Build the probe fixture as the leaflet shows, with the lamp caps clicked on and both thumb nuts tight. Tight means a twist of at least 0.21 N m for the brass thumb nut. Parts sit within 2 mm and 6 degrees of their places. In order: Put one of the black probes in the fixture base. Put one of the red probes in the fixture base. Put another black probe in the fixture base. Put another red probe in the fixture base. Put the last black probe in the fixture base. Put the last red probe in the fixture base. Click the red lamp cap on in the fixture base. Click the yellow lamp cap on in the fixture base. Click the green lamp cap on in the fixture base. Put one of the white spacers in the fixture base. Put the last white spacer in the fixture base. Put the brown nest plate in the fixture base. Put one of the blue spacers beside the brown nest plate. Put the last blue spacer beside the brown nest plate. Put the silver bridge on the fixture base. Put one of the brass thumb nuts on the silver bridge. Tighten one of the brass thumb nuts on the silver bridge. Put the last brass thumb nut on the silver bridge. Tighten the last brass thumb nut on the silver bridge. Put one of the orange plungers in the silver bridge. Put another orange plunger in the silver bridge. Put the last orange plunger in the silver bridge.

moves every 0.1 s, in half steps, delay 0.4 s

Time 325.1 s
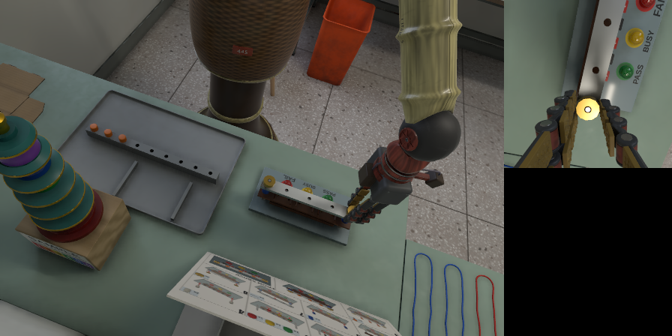C557 R581659327500600501513499599027e552524404

hold
hold
R496496502500514500500
R496496502500528500500
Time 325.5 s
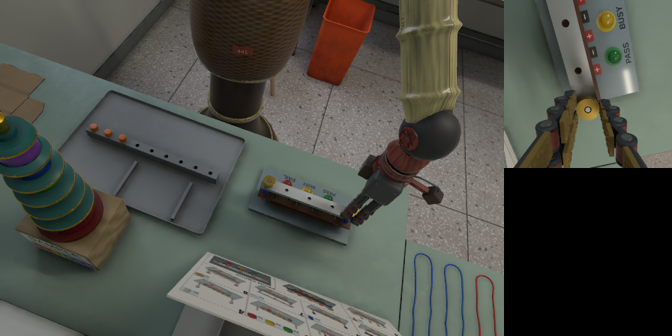C557 R581659327500600500551500586026e552524404

R496496502500522500500
hold
hold
R496496502498514501500
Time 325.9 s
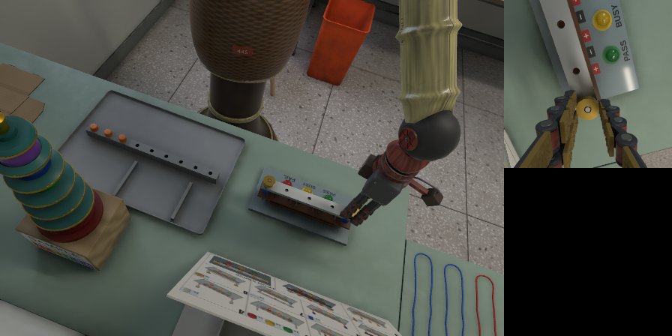C557 R581659326500600501557499582026e552524404

R496496502498528501500
R496496502500520500500
R496496502500508500500
hold
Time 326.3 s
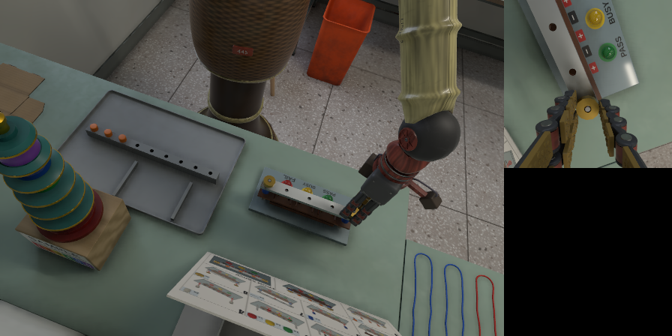C557 R581659326500600501564499577026e552524404

hold
R496496502500514500500
R496496502500528500500
R496496502498520501500
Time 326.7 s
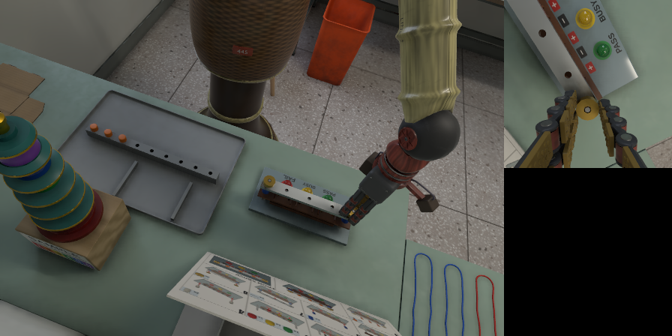C557 R581659327500600500573500569026e552524404

R496496502498508501500
hold
hold
hold
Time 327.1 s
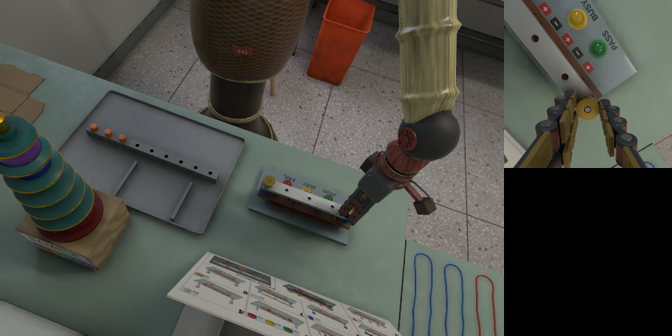C557 R581659326500600500581500559026e552524405

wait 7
R497496504
hold
hold
hold
R497496504500500500515
hold
hold
hold
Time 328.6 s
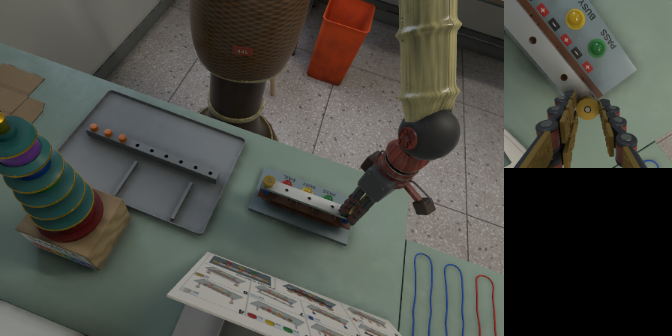C557 R581659326500600500581500558026e552524405

hold
hold
hold
hold
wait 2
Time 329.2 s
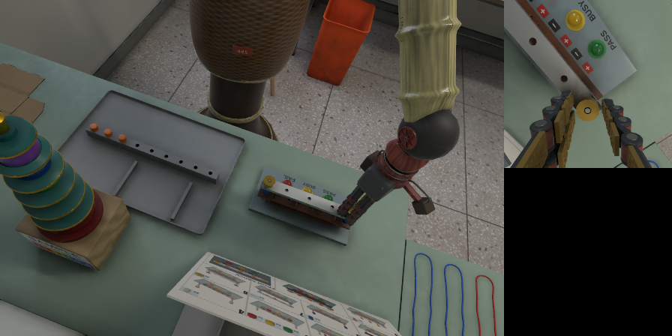C557 R581659327500600500581500558038e552524405

R498496501500480500500
R498496501499440498500
R499496503499410498500
R497496504500400500500
R499496503500398500500
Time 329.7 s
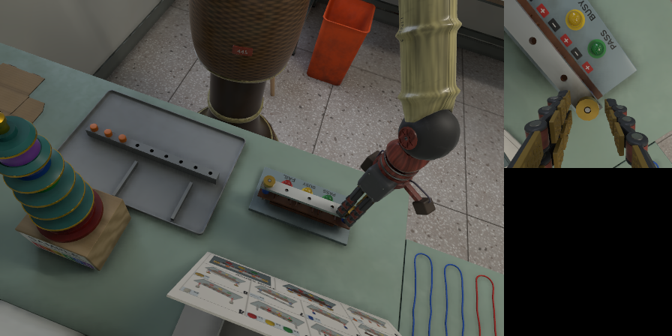C557 R581659327500600500580500560041e552524405

R499496503500402500500
R496496502500436500500
hold
hold
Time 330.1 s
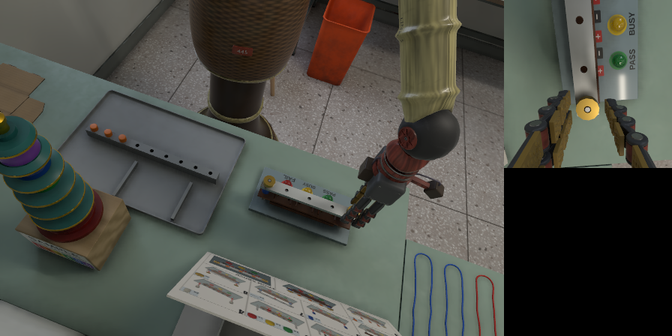C557 R581659327500600500527500596041e552524405

hold
R499496503
hold
hold
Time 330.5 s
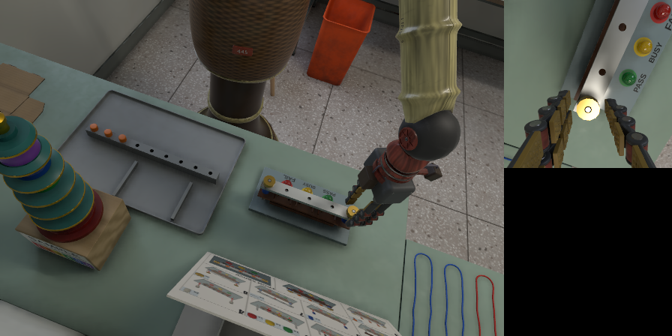C557 R581659326500600500489500599041e552524405

hold
R497496504500498500460
hold
hold
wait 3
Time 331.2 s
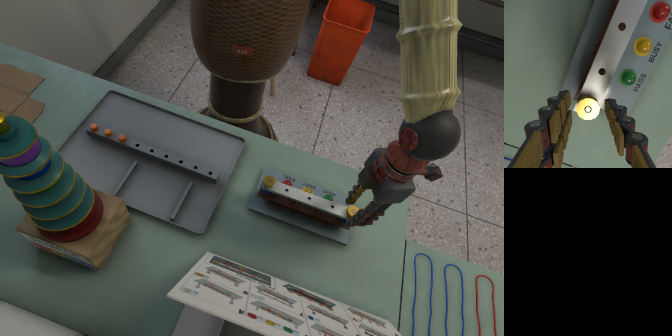C557 R581659327500600500489500599041e552524405

hold
hold
hold
hold
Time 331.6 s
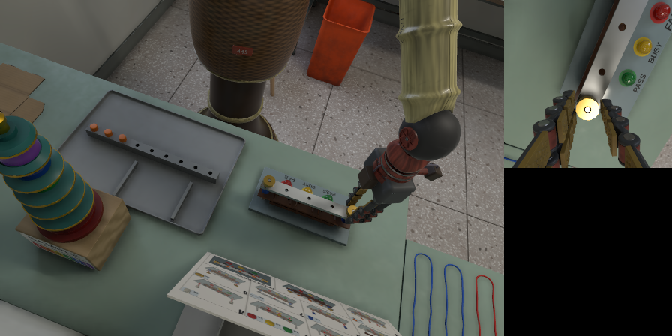C557 R581659327500600500489500599027e552524405

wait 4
R498496501499506498500
R498496501499518498500
R498496501500526500500
R498496501500526500500
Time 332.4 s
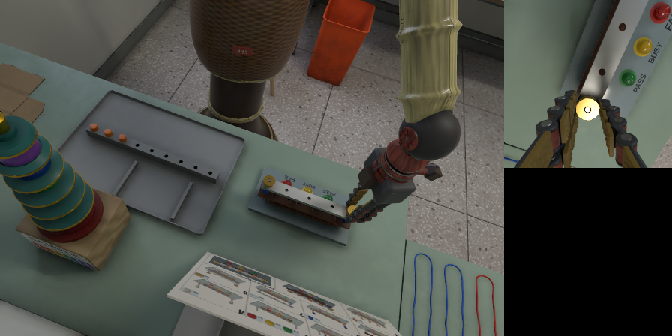C557 R581659327500600500488500599026e552524405

R499496503500518500500
R499496503500512500500
R499494503500510500500
R499494503500512500500
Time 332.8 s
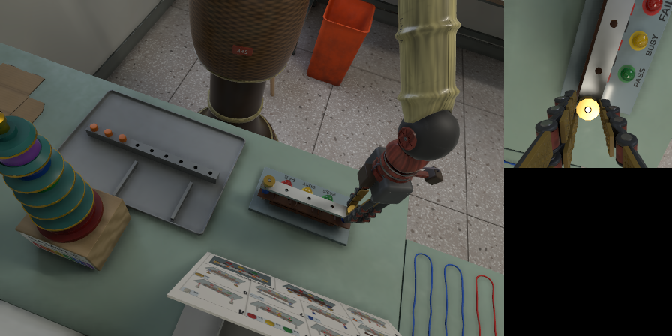C557 R581659326500600500501500600026e552524404

R499496503500512500500
R496496502499510498500
R496496502499510498500
R496496502500512500500
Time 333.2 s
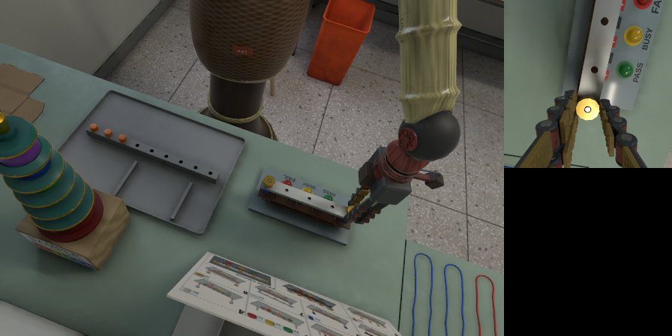C557 R581659326500600501510499599026e552524404

R499496503501510502500
R499496503500510500500
R499496503500510500500
R498496501500510500500
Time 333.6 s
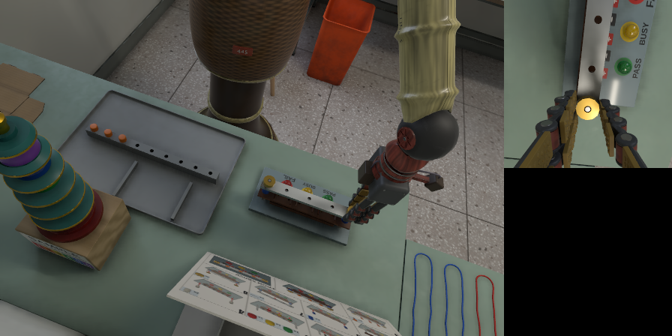C557 R581659327501600500519500598026e551524404

R498496501500510500500
R498496501499518498500
R498494501499526498500
R497494504498528501500
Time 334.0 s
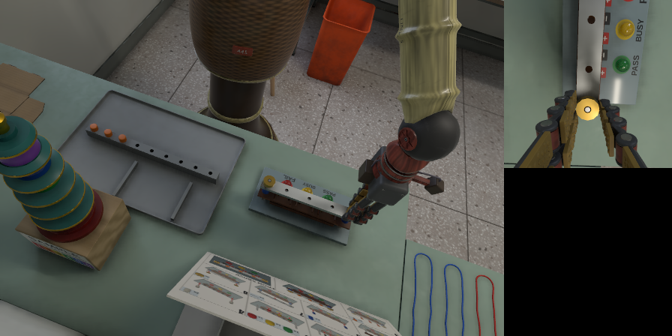C557 R581659327500600501524499597026e552524404

R497496504498528501500
R497496504500528500500
R497496504500528500500
R499496503500518500500
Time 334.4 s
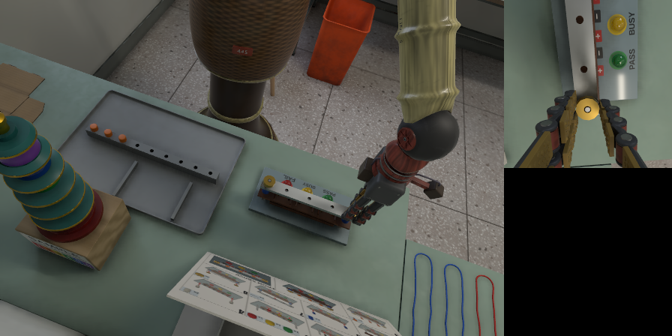C557 R581659327501600500538499592026e551524404

hold
hold
R499496503500500500515
hold
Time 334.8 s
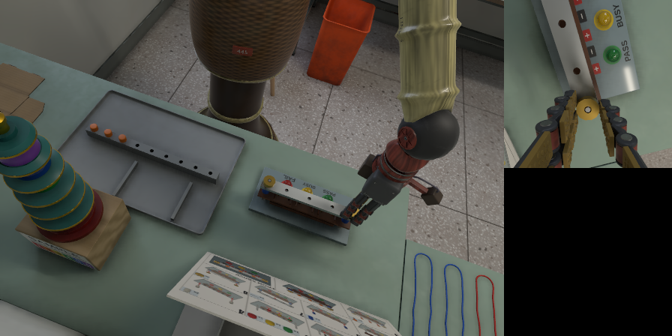C557 R581659326500600500556500583026e552524405

hold
hold
hold
R496496502
hold
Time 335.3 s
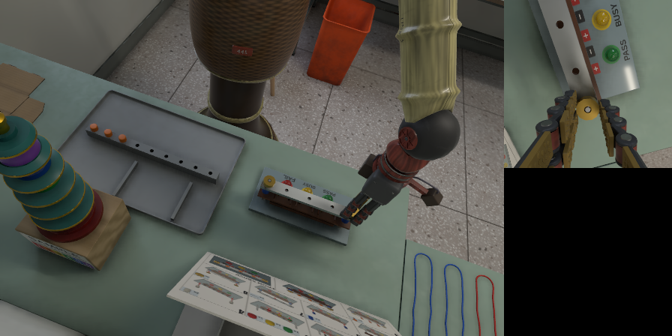C557 R581659327500600500556500583029e552524405

hold
hold
R497496504500480500500
R497496504500436500500
R499496503499404498500
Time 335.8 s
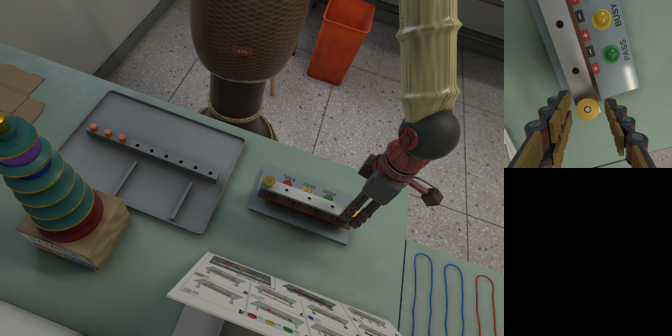C557 R581659326500600500556500583041e552524405

R498496501499392498500
R496496502500392500500
R497496504500412500500
R497496504500454500500
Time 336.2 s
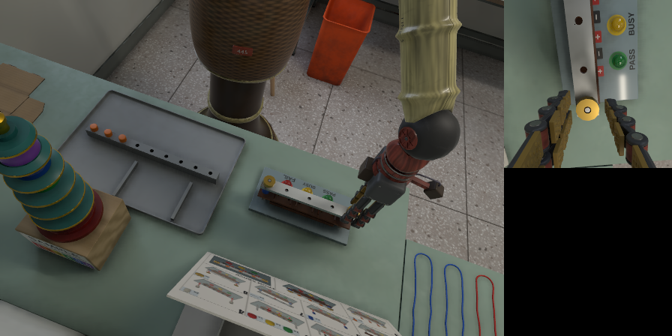C557 R581659327500600500527500596041e552524405

hold
hold
hold
hold
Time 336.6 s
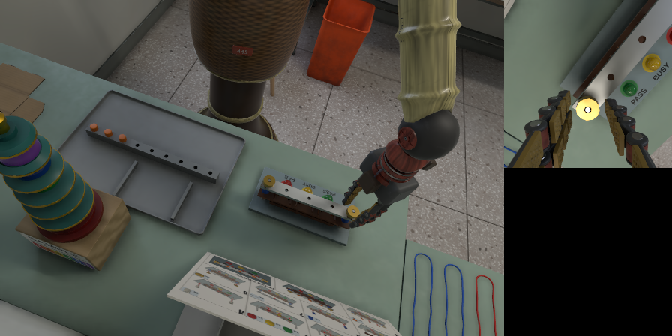C557 R581659327500600500459500591041e552524405

R498496501500500500460
hold
R499496503
hold
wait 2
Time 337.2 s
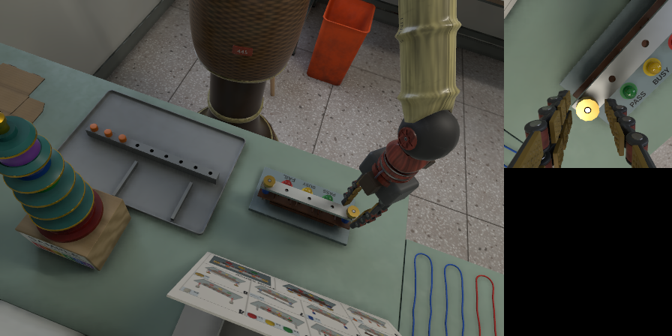C557 R581659326500600500458500591041e552524405

hold
hold
hold
hold
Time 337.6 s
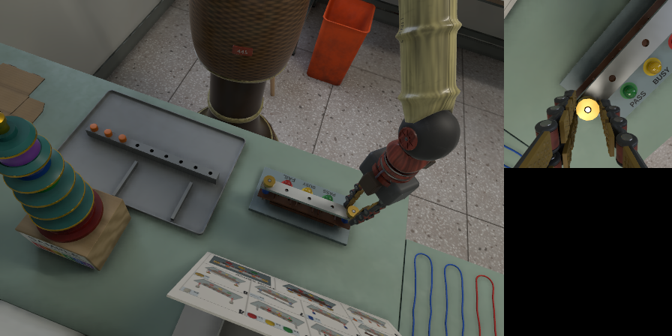C557 R581659327500600500458500591027e552524405

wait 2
R496496502500512500500
R496496502500534500500
R496496502500552500500
R496496502500552500500
R499496503499538498500
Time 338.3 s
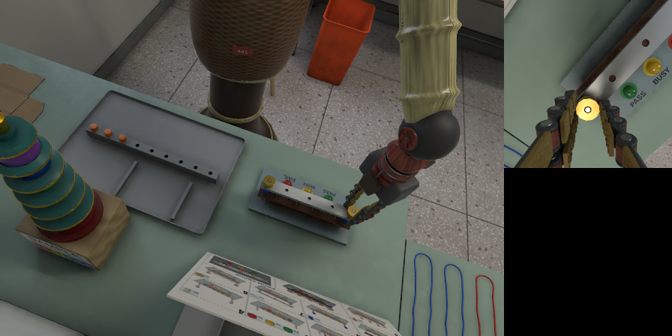C557 R581659327500600500458500591026e552524405

R499496503500524500500
R499496503500520500500
R497496504500520500500
hold
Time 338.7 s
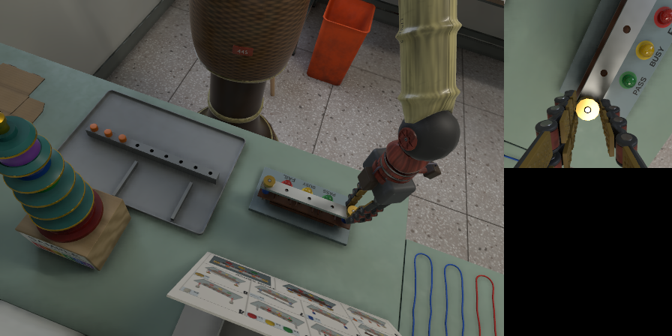C557 R581659327500600500487500599026e552524404

R497496504500506500500
hold
hold
R499496503500500500515
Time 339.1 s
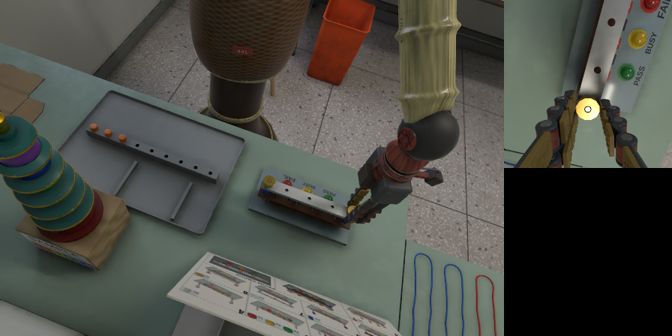C557 R581659326501600500504500600026e551524405

hold
hold
hold
hold
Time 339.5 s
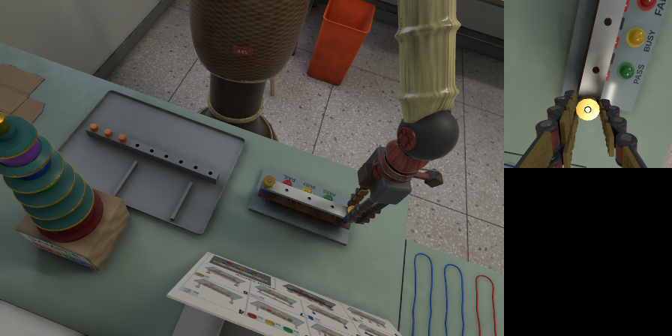C557 R581659327501600500506500600026e552524405

hold
hold
hold
hold
R496494502500456500495
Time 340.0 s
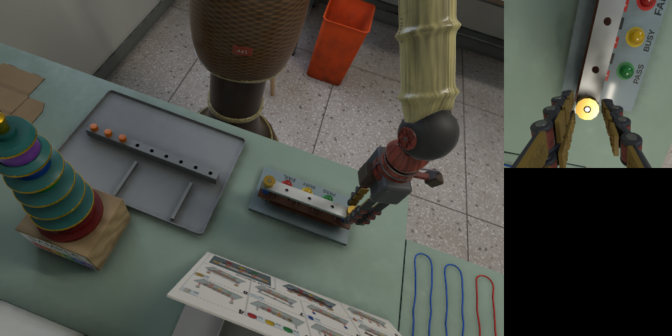C557 R581659327500600500506500600037e552524405

R496494502500412500500
R496496502499396498500
R496496502499396498500
R496496502500396500500
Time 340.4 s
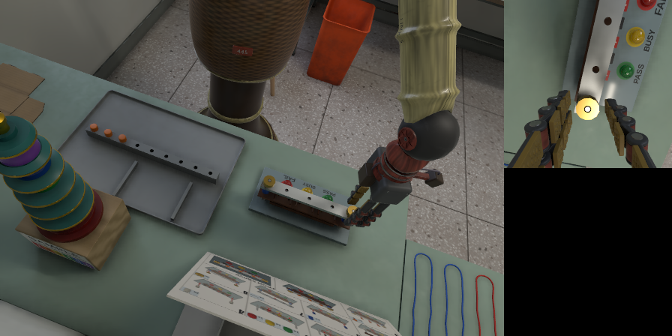C557 R581659327500600500493500600041e552524405

R496496502498396501500
R497496504499396498500
R497496504499396498500
R496496502500396500500
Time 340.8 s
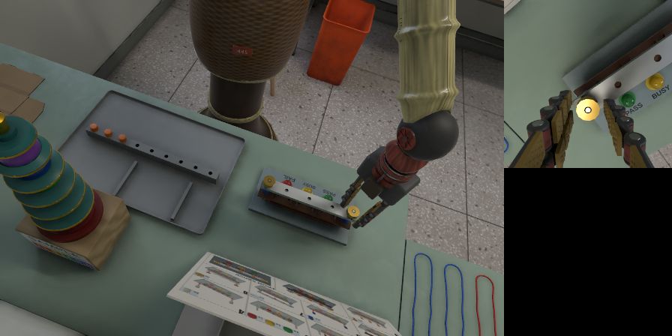C557 R580659326501600500431500573036e551524404

R498496501500402500500
R498496501500440500500
R497496504500480500500
hold
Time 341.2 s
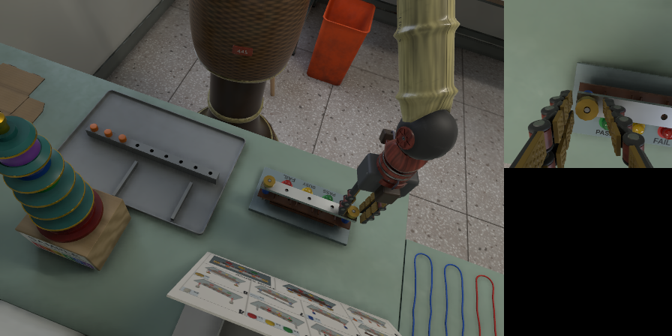C557 R580659327500600500400501493036e551524405

hold
R501496502498500501478
R501496502500502500500
hold
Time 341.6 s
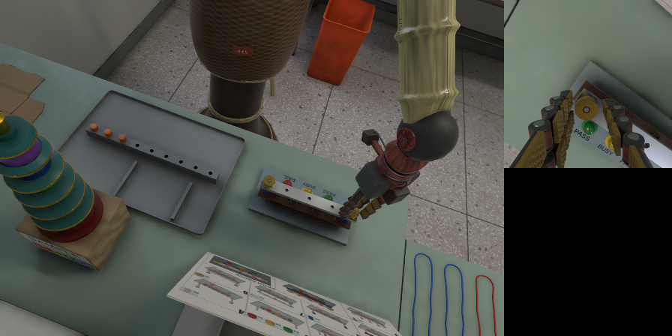C557 R580659326500600501406501466036e551524404

R498496501499504498500
hold
R497496504500502500500
R499494503500504500500
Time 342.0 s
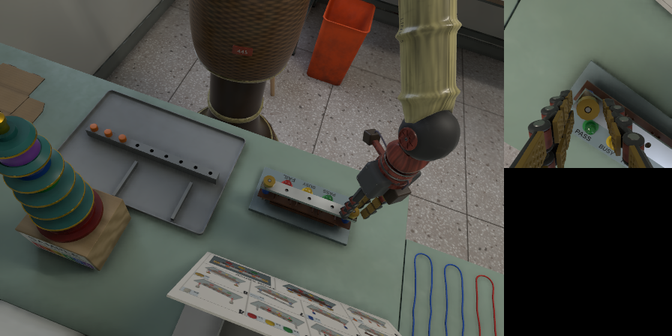C557 R581659326500600500406500467036e552524404

R499494503500510500500
R499494503500520500500
R499494503500530500500
R499494503500534500500
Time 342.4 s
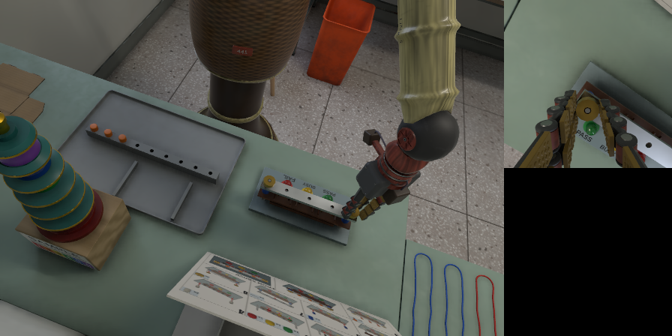C557 R581659326501600500405501469026e551524404

R499494503500530500500
R498496501499528498500
R498496501499528498500
R498496501500528500500
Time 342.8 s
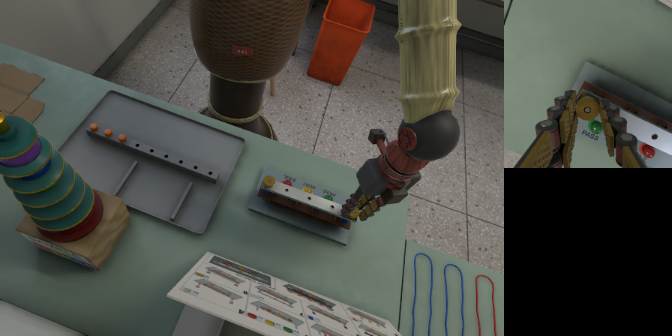C557 R580659326500600500401500485026e552524404

R498496501500528500500
R498496501500528500500
R498496501500492500500
hold
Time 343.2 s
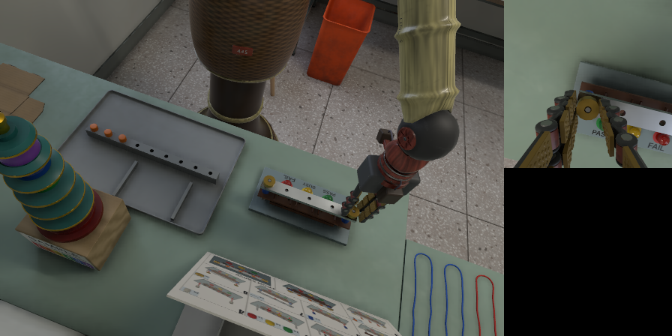C557 R581659326500600500400500508026e552524404

hold
hold
hold
R497496504500500500510
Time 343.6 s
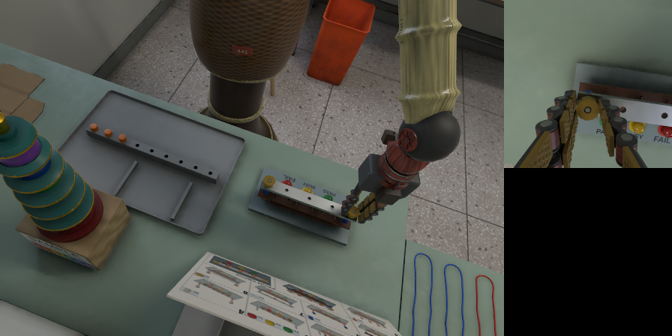C557 R581659326500600501401500510026e552524404

hold
hold
hold
hold
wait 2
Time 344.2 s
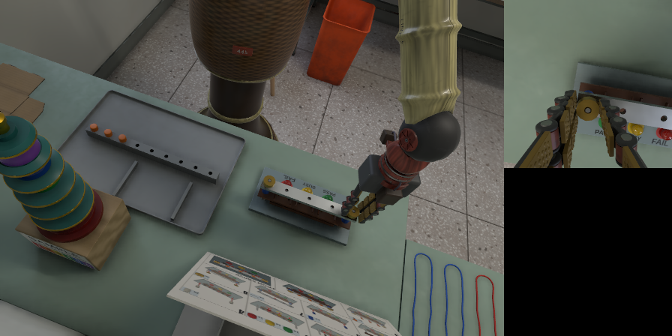C557 R581659326500600501400500510027e552524404

R499494503
hold
hold
R496488502
R496468502500498500500
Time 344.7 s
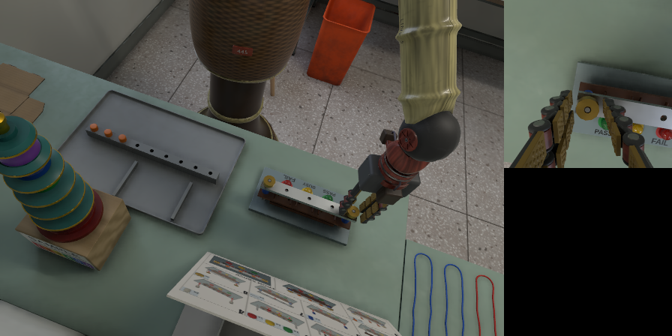C557 R580659326500600501400500510036e552524404

R488448507499494498500
R469438514499490498500
R441442522500486500500
R417456528500480500500
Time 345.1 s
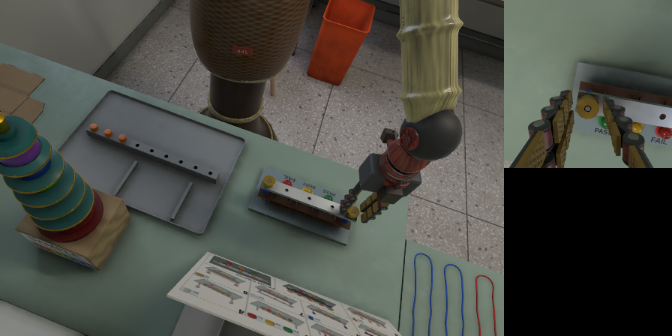C557 R580657326500600501400500510036e552524405

R401472534500476500500
R395484537501474502500
R394490538501474502500
R393498538501474502500
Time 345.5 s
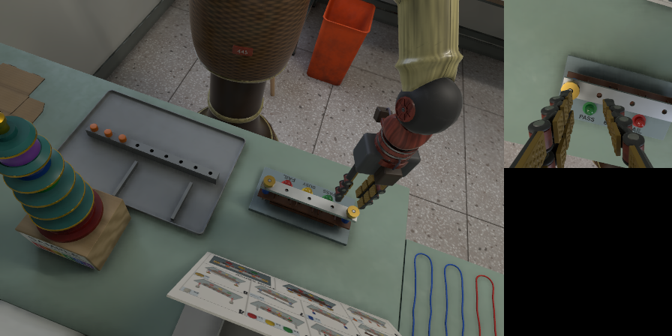C557 R572646330500600500400500501036e547513409

R393500536500472500500
R393502538500470500500
R391502537501470502500
R392502539501470502500
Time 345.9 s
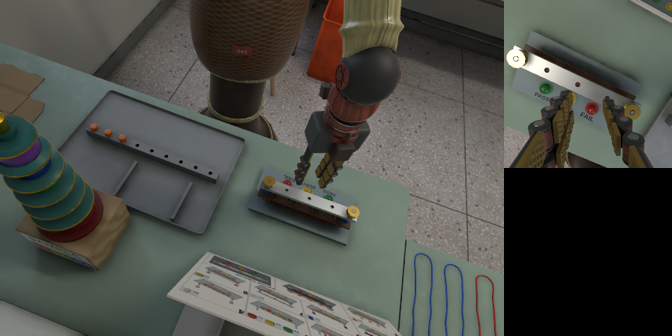C557 R549643338501600500402500481036e535504414

R393502538501470502500
R394502538501470502500
R393504538501470502500
R393502536498468501500
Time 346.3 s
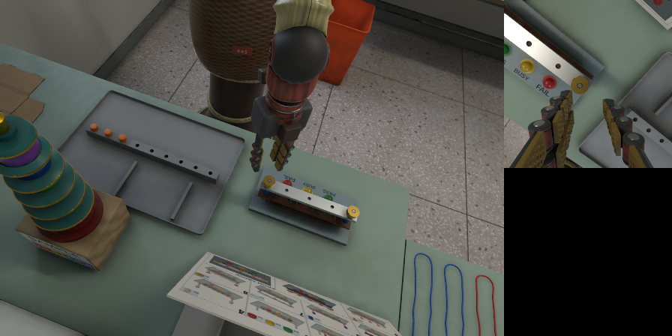C557 R526644346501600500408501460036e523499418

R393502536498468501500
R393502538501470502500
R393504538501472502500
R393504536499472503500
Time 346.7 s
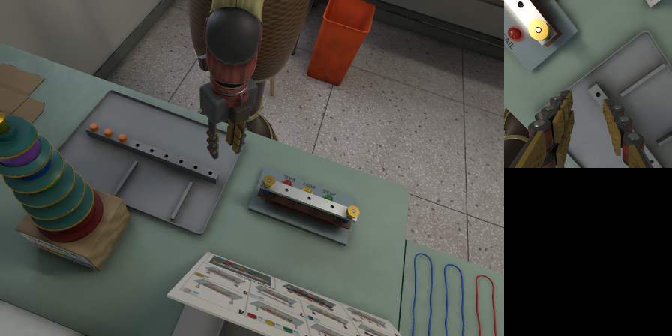C557 R503646354501600500420501440036e511496422

R393506536499472503500
R395510537501472502500
R397520536501474502500
R400528533499476503500
